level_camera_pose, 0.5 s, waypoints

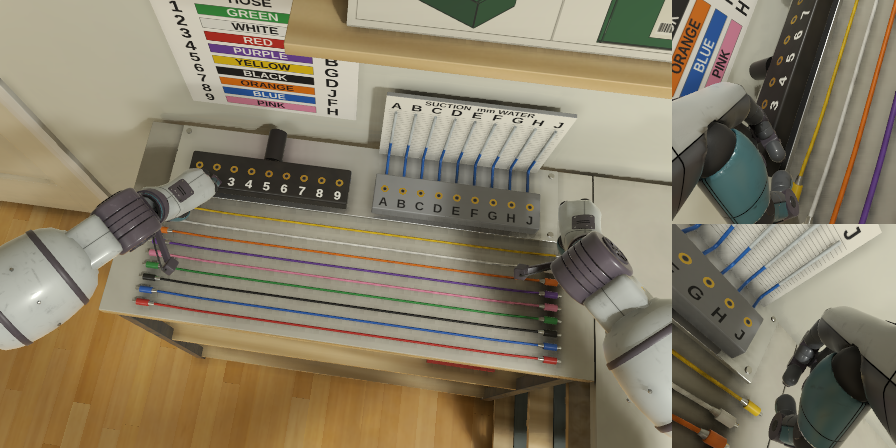R 434 1012 331, 34 94 -5, 16 0 99, 3, tips 24 41 133, 27 75 135, 9 54 93. L -299 1063 444, -26 93 26, -71 0 -70, 3, tips 24 -41 133, 27 -75 135, 8 -55 93. Base. Camera 1094, -1 94 35, 100 1 0
R608753333534594495516500599003t500500500i500500500m500500500 L425766361474593526429500430003t500500500i500500500m500500500 B500500500

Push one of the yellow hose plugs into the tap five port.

L425773361474593527429500430003t500500501i499499501
